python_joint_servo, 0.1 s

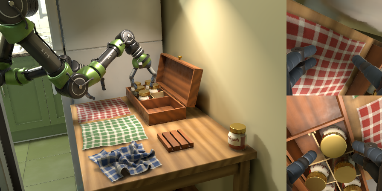R joints -35 27 91 -29 -89 -139, 583 61 119, 0 -1 -100, -97 23 0, 58, tips 0 -38 146, 12 37 146, -12 37 146. L joints -22 -36 139 -46 -56 -128, 371 214 66, 39 13 -91, 86 31 41, 59, tips 0 39 145, 12 -37 147, -12 -37 147. Torso joints 586. Base. Camera 267 -1223 522, 22 92 -33, 96 -26 -7
right.servo_j([-0.605, 0.478, 1.590, -0.504, -1.557, -2.434])
right.gripper.move(0.058)
right.move_thumb(0.000, -0.038, 0.146)
right.move_index(0.012, 0.037, 0.146)
right.move_middle(-0.012, 0.037, 0.146)
left.servo_j([-0.390, -0.621, 2.419, -0.807, -0.981, -2.238])
left.gripper.move(0.059)
left.move_thumb(0.000, 0.039, 0.145)
left.move_index(0.012, -0.037, 0.147)
left.move_middle(-0.012, -0.037, 0.147)
torso.move(0.586)
base.move(0.000, 0.000, 0.000)

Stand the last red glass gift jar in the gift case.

right.servo_j([-0.577, 0.470, 1.619, -0.490, -1.565, -2.466])
right.gripper.move(0.064)
right.move_thumb(0.000, -0.041, 0.146)
right.move_index(0.012, 0.040, 0.146)
right.move_middle(-0.012, 0.040, 0.146)
left.move_index(0.012, -0.038, 0.147)
left.move_middle(-0.012, -0.038, 0.147)
